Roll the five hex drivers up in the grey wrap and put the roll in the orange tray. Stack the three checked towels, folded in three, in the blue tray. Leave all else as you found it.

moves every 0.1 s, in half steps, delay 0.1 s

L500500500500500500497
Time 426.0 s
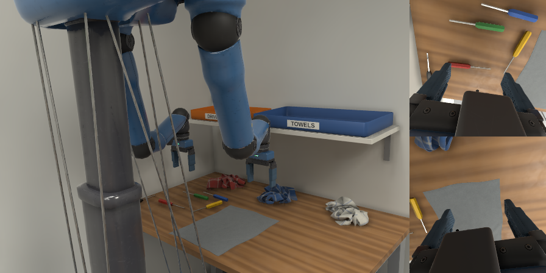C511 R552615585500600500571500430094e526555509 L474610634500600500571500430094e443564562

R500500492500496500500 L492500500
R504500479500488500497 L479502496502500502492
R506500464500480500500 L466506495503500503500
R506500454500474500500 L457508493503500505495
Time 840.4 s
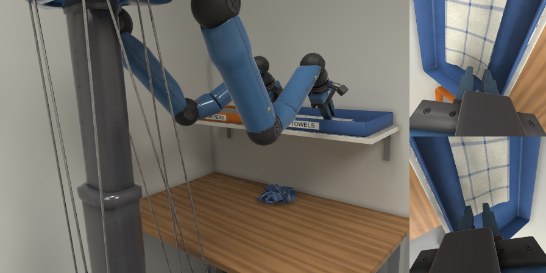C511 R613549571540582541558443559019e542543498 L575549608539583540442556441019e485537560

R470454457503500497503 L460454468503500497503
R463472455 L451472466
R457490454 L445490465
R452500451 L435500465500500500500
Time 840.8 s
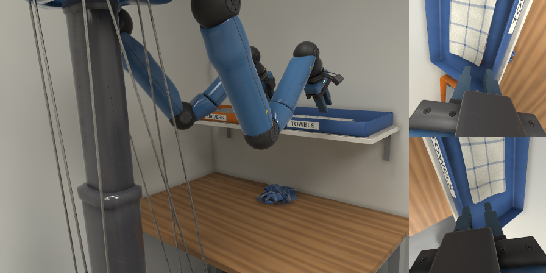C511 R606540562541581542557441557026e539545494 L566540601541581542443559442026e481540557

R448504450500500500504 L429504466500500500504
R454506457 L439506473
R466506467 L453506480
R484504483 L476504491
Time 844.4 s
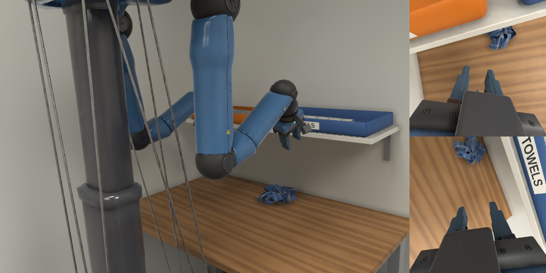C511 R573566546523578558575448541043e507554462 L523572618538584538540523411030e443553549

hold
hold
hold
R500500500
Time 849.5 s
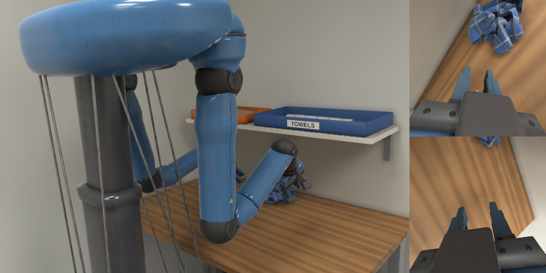C511 R573609546523578558575448541043e507596462 L539626637566567534478560423027e448594557

L532520524518532500497
L535522521518532500500
L537522519520530500500
L538522516520530500500
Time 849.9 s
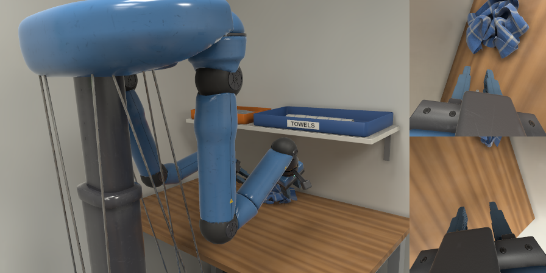C511 R573609546523578558575448541043e507596462 L547631642574562526462570440027e453592564

L540524514518532500500
L544524513518532500500
L544524513518530500500
L535520511515524501500
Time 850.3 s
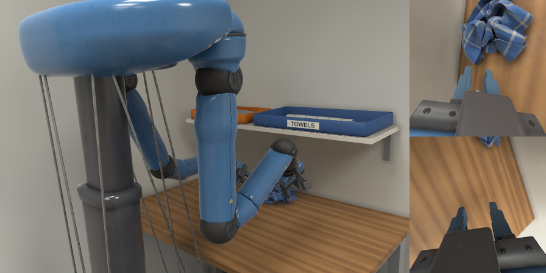C511 R573609546523578558575448541043e507596462 L556636645579559517451578461024e460587574

L526514507510516500500
L513506501506508501500
hold
hold
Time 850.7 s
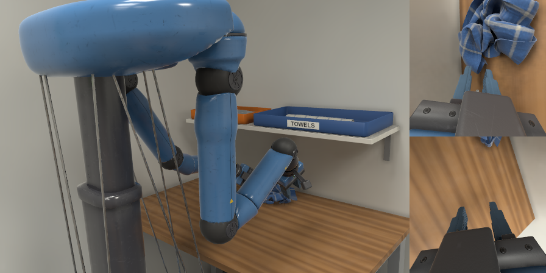C511 R574609546523578558575448541043e507596462 L562639647581557511446581475024e466582581

hold
L500500500
L504504501
L509506502
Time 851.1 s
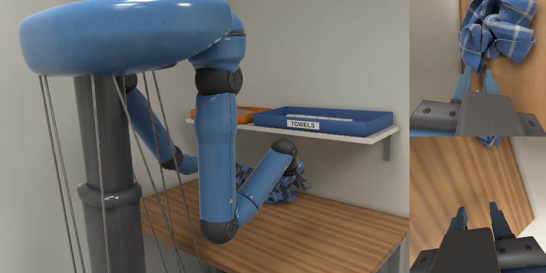C511 R573609546523578558575448541043e507596462 L562639647581558511446580475024e466582581

L509506502
L509504502
L508504500
L508506500
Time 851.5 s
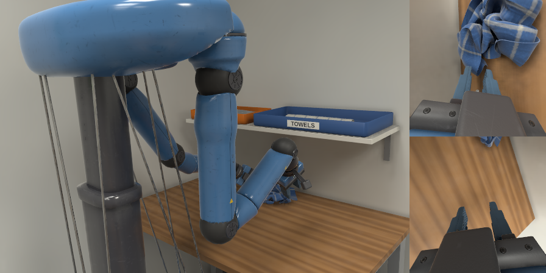C511 R573609546523578558575448541043e507596462 L564641647581558511446580475024e468580582

L511506502
L511506502
L508506500500502500500
L508506500
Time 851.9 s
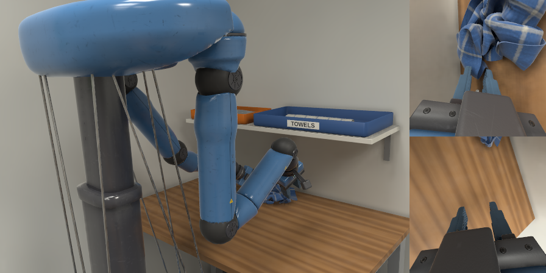C511 R573609546523578558575448541043e507596462 L566642647581558511446580475024e471578584

L509506502
L508506500
L508504500
L508506500
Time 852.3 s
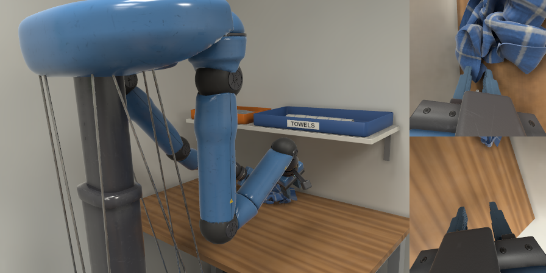C511 R573609546523578558575448541043e507596462 L568644647581558511446580475024e473575587

L509504502
L506502501
hold
hold
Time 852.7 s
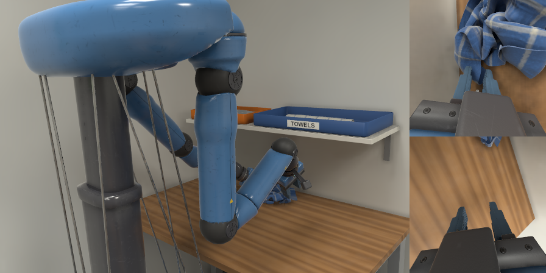C511 R573609546523578558575448541043e507596462 L570645648581558511446580475024e476572589

L500500502500500500510
L502496502
L505492503
L507492503
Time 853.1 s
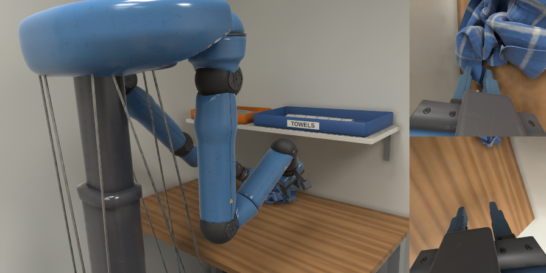C511 R573609546523578558575448541043e507596462 L570644648581558511446580475025e476571589

L509494504
L511498504
L511498504
L509498502
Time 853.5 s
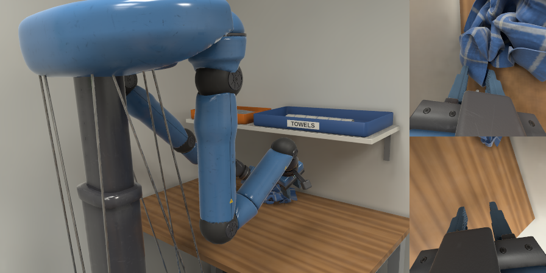C511 R573609546523578558575448541043e507596462 L572643649581558511446580475034e478568591

L509496504
L507496503
L504498501
hold
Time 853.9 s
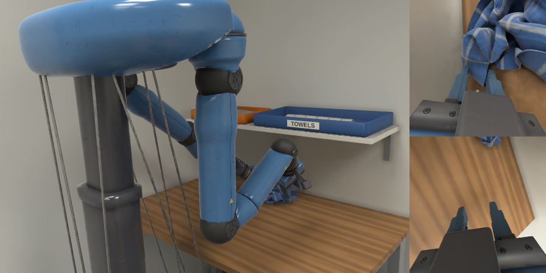C511 R573609546523578558575448541043e507596462 L574643649581558511446580475034e482562595

hold
hold
L500500500500500500490
L500500500500500500490
L500500500500500500490
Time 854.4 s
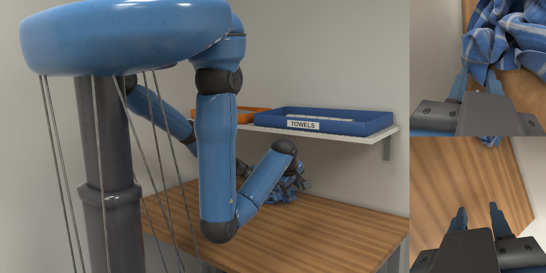C511 R573609546523578558575448541043e507596462 L574643649581558511446580475026e483561595

L500500500500500500490
L500498500500500500490
L500498500500500500492
L500500500500500500493
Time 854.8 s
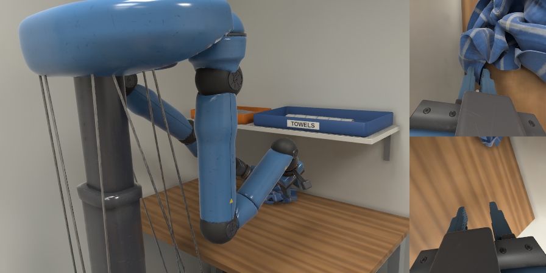C511 R573609546523578558575448541043e507596462 L574643649581558511446580475006e483561596

hold
L500498500500500498495
L500498500
L500500500500500500500
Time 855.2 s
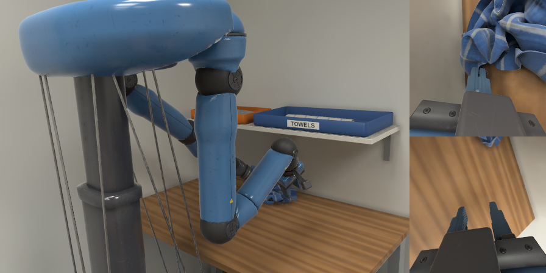C511 R573609546523578558575448541043e507596462 L574643649581557511446581475002e483561596

L500500500
hold
hold
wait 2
L493500495e474546473
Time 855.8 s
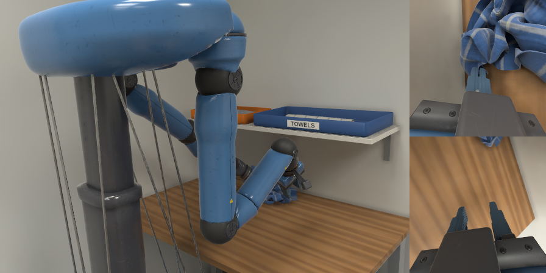C511 R573609546523578558575448541043e507596462 L574643649581557511446581475002e483561596

L483496489e452578451
L471490480500502500500e442582443
L463484473
L460480468
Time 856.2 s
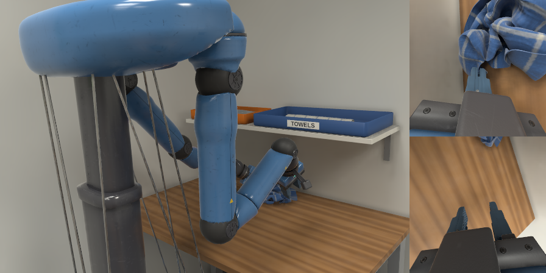C511 R573609546523578558575448541043e507596463 L568641645581558510445580476002e471578584

L459474464500502498500
L460470458502504498500
L461466453503506495500
L462460449503508493500
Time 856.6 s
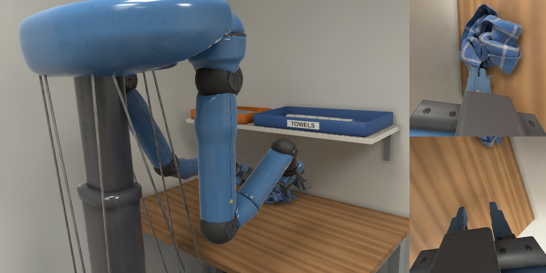C511 R573609546523578558575448541043e507596463 L560636638581557509446581477002e462586574

L462454447505508493500
L463450445505508493500
L467446444503510493500
L470442445505510493500
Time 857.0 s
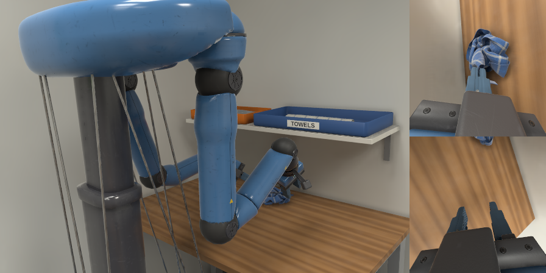C511 R573609546523578558575448541043e507596463 L551626626584553506448584482002e451593562

L470440447505510493500
L470436449505510493500
L473430451504512491500
L475426450504512491500
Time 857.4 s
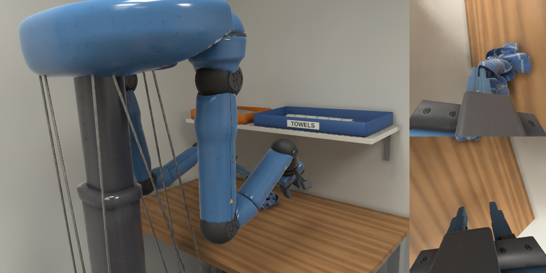C511 R573609546523578558575448541043e507596463 L544612614587549502451587489002e443596553

L475422452504512491500
L480420455504512491500
L483418459504512491500
L488416464502512491500
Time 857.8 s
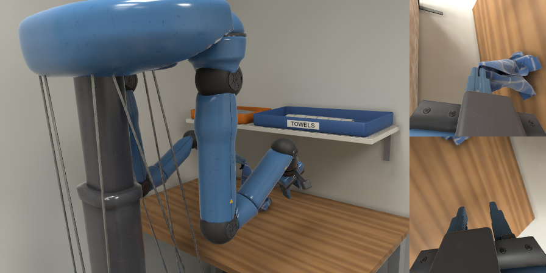C511 R573609546523578558575448541043e507596463 L539595604590543496456590496002e439596548

L493416467502512489500
L496414470502512489500
L496412472504512489500
L498410474504514489500
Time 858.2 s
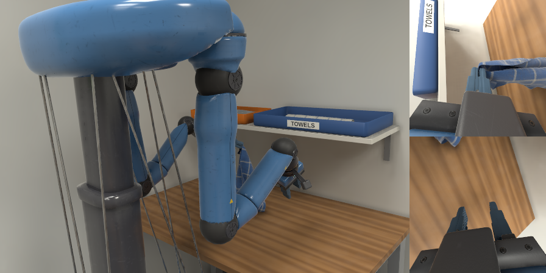C511 R573609546523578558575448541043e507596463 L537576596592537489463593501002e440596549

L499410476502514489500
L500410480502512489500
L502410483500512490500
L503410485500510492500
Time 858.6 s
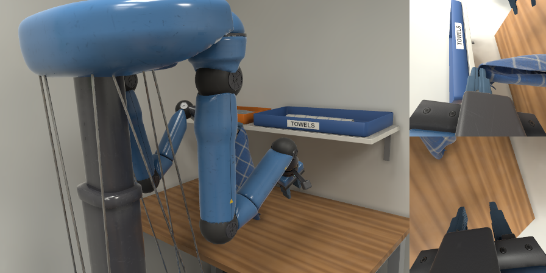C511 R573609546523578558575448541043e507596463 L536556591593530480471595506002e446595557

L501410487498510492500
L501410487498510492500
L502410489498510492500
L503420493498508492500
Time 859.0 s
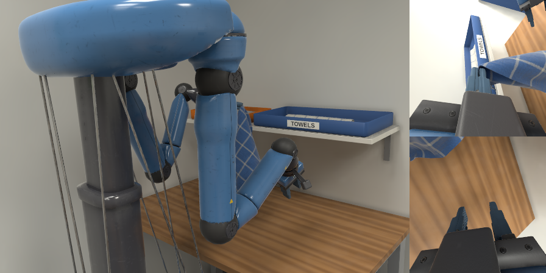C511 R573609546523578558575448541043e507596463 L537536589593525473476597507002e455590569

L503440495499506494500
L501462496
hold
L500498500500500498500
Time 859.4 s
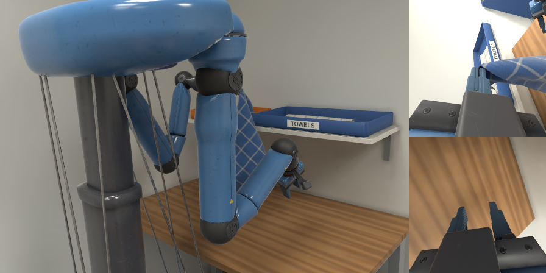C511 R573609546523578558575448541043e507596463 L537524588593521469480598507002e462584579

L500500500
hold
hold
hold
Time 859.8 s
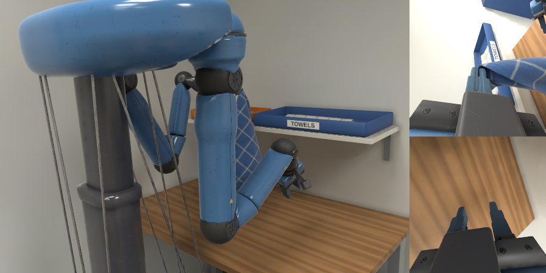C511 R573609546523578558575448541043e507596463 L537524588593521469480598506002e462584578

hold
hold
R500496500 L500494500
R500484500e500484500 L500484500e500484500
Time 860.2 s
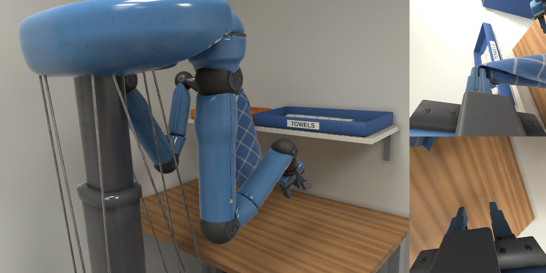C511 R573609546523578558575448541043e507596463 L537524588593521469480598506002e462584578

R500468500e498466498 L500468500e498468498
R500454500e500458500 L498454498e500456502
R498448498e503460503 L498448498e506452509
R498452498e502460502 L500454500e503456505
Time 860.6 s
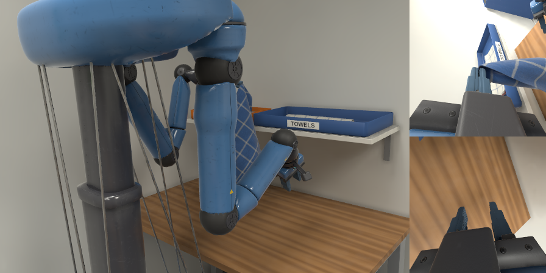C511 R573600546523578558575448541043e507590463 L537516588593521469480598506002e462578579

R500460500e500460500 L500460500e500460500
R500464500e500460500 L500462500e500462498
R500462500e500460500 L500462500e500462498
R500464500e498460498 L500462498e498462498
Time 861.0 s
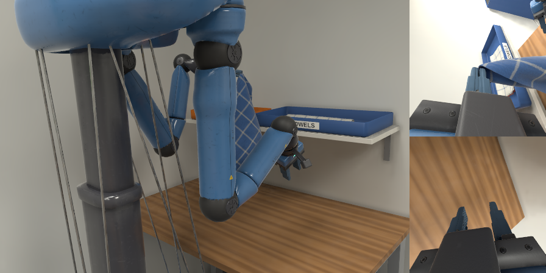C511 R573591546523578558575448541043e508582463 L537507588593521469480598506002e463569580

R500472500e495460497 L500470498e494466491
R500484498e495474495 L500486500e494480491
hold
R500500500
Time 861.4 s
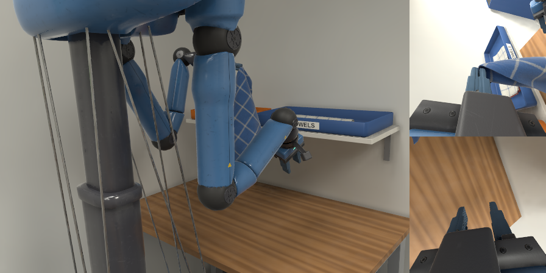C511 R573586546523578558575448541043e507574462 L537502588593521469480598506002e462562578

L500498500
hold
hold
hold
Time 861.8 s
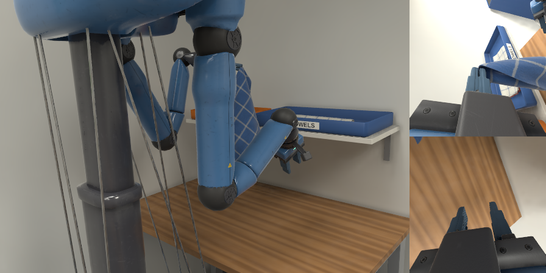C511 R573586546523578558575448541043e507574462 L537502588593521469480598506002e462562578

hold
hold
hold
hold
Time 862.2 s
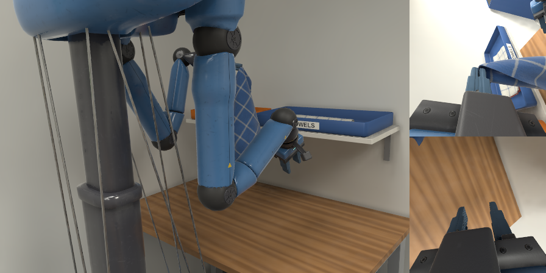C511 R573586546523578558575448541043e507574462 L537502588593521469480598506002e462562578

hold
hold
hold
hold
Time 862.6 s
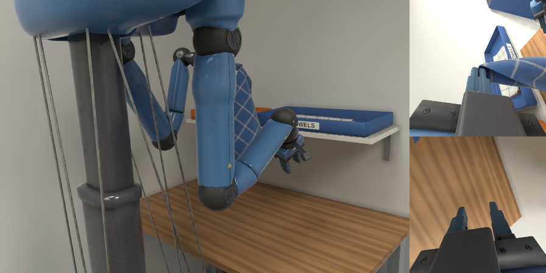C511 R573586546523578558575448541043e507574462 L537502588593521469480598506002e462562578

hold
hold
hold
hold
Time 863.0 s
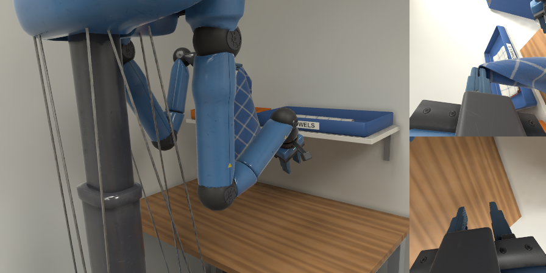C511 R573586546523578558575448541043e507574462 L537502588593521469480598506002e462562578

hold
hold
hold
hold
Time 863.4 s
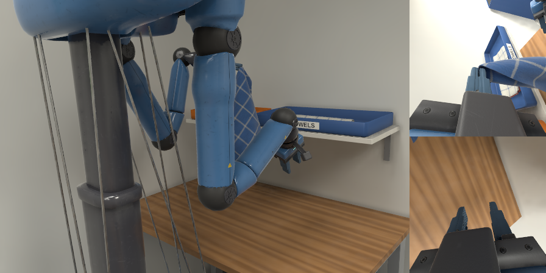C511 R573586546523578558575448541043e507574462 L537502588593521469480598506002e462562578

hold
hold
hold
hold
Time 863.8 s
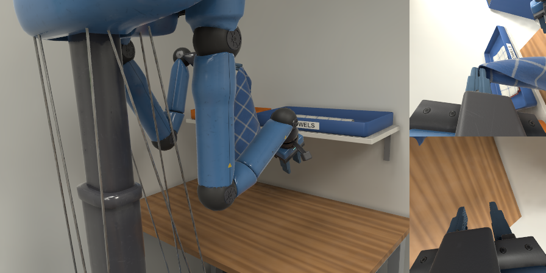C511 R573586546523578558575448541043e507574462 L537502588593521469480598506002e462562578

hold
hold
R494502501504498507500 L502498500500504500500
R490506502509498514500 L503496497500508500500
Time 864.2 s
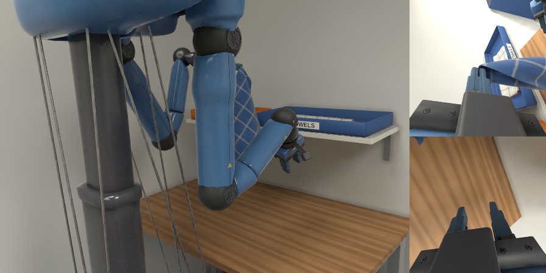C511 R573586546522578558575448541043e507574462 L537502588593521469480598506002e462562578

R488510503513496522500 L505494497500510500500
R484512503514494526500 L507494496500512500500
R483510506514492528500 L509494496500512500500
R482510504516492527497 L509494496500512500500
